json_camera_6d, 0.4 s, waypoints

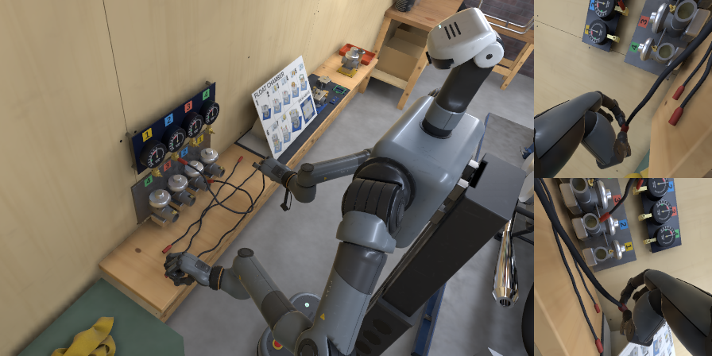R -16 -37 1361, -29 -14 95, -74 -59 -32, 0, tips 11 38 106, 25 57 110, 6 45 63, -14 43 56. L -281 275 1026, -86 44 27, 50 84 21, 0, tips 17 -35 108, 25 -58 109, 6 -45 63, -14 -43 56. Base. Camera 1039, 14 -68 -72
{"right": {"position": [-0.016, -0.037, 1.361], "rotation": [-0.607, 0.792, -0.068, -0.738, -0.594, -0.320], "gripper": 0.000, "thumb": [0.011, 0.038, 0.106], "index": [0.025, 0.057, 0.110], "middle": [0.006, 0.045, 0.063], "ring": [-0.014, 0.043, 0.056]}, "left": {"position": [-0.281, 0.275, 1.026], "rotation": [0.139, -0.317, 0.938, 0.497, 0.842, 0.211], "gripper": 0.000, "thumb": [0.017, -0.035, 0.108], "index": [0.025, -0.058, 0.109], "middle": [0.006, -0.045, 0.063], "ring": [-0.014, -0.043, 0.056]}, "base": [0.000, 0.000, 0.000]}

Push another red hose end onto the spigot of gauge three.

{"right": {"position": [-0.031, -0.058, 1.324], "rotation": [-0.490, 0.824, -0.285, -0.586, -0.553, -0.592], "gripper": 0.000, "thumb": [0.021, 0.061, 0.092], "index": [0.023, 0.034, 0.091], "middle": [0.006, 0.045, 0.064], "ring": [-0.014, 0.043, 0.057]}, "left": {"position": [-0.266, 0.233, 1.035], "rotation": [0.425, -0.503, 0.752, 0.311, 0.862, 0.401], "gripper": 0.001, "thumb": [0.022, -0.058, 0.094], "index": [0.023, -0.035, 0.091], "middle": [0.006, -0.045, 0.063], "ring": [-0.014, -0.043, 0.056]}, "base": [0.000, 0.000, 0.000]}
